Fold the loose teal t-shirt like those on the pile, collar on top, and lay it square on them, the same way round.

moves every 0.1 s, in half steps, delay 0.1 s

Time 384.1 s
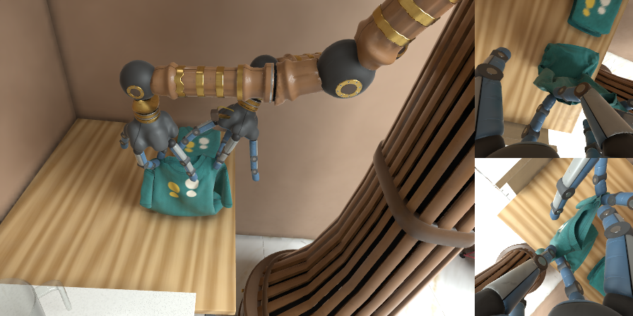C539 R508642424466591474497526596000t500493682i616500677m500512682r377500675e626564486 L465644421504597523541478588000t500511675i615500677m499492673r384500677e564553396

hold
hold
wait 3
Re499512498 Le497510503
Re499520498 L503496500e500520503
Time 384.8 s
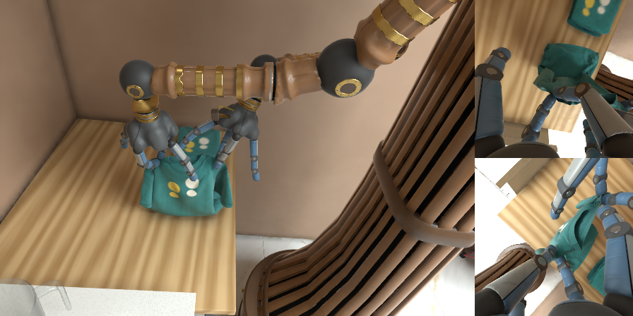C539 R508642424466590474497526596000t500493682i616500677m500512682r377500675e626565486 L465644421504597523541478588000t500511675i615500677m499492673r384500677e564554396

R503496500e500524500 Le500524503
Re497526500 Le498524504
Re497532500 Le498528504
Re497536500 Le498532504
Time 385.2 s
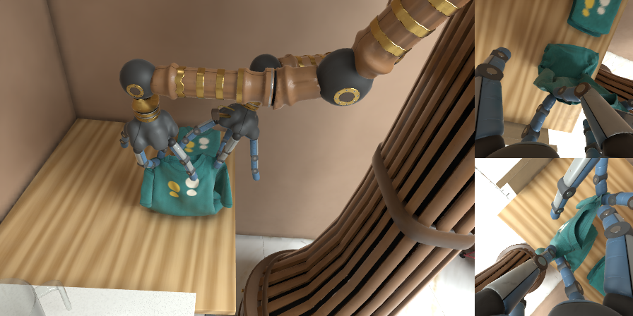C539 R508642424466590474497526596000t500493682i616500677m500512682r377500675e626571486 L465643422504597523542478588000t500511675i615500677m499492673r384500677e565560396

Re496538498 Le498536504
Re496540498 Le498536507
Re495542497 Le497536508
Re495542497 L502498499e495536507
